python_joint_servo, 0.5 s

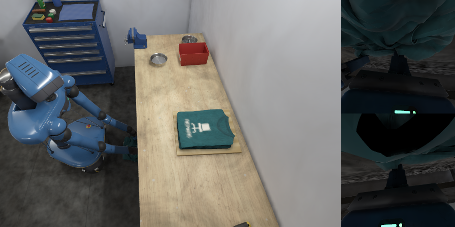R joints -9 25 28 1 -6 -1, 655 -127 49, 72 11 -68, -15 99 0, 3. L joints -18 23 37 13 -21 -17, 619 22 51, 57 -27 -78, 42 91 0, 3. Torso joints 71. Base. Camera 729 -1016 1991, 11 57 -81, 99 -15 3
right.servo_j([-0.153, 0.438, 0.487, 0.019, -0.108, -0.020])
right.gripper.move(0.003)
left.servo_j([-0.315, 0.406, 0.638, 0.220, -0.375, -0.296])
left.gripper.move(0.003)
torso.move(0.071)
base.move(0.000, 0.000, 0.000)

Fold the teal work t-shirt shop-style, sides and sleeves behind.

right.servo_j([-0.152, 0.432, 0.501, 0.018, -0.114, -0.020])
right.gripper.move(0.000)
left.servo_j([-0.315, 0.402, 0.648, 0.215, -0.377, -0.291])
left.gripper.move(0.000)
base.move(-0.033, 0.000, 0.000)
